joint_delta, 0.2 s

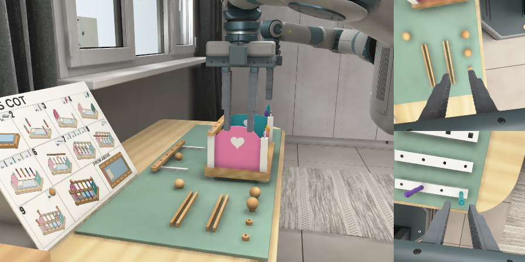R joints 101 84 -92 123 -84 96 -141, 426 -475 157, 0 1 -100, 1 -100 -1, 35. L joints 112 58 -97 131 106 -91 -18, 441 274 207, 0 0 -100, -100 0 0, 35. Torso joints 580. Base. Camera 343 985 374, 25 -94 -24, -97 -25 0

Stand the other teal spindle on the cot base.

R487505494501481486494500 B500500500
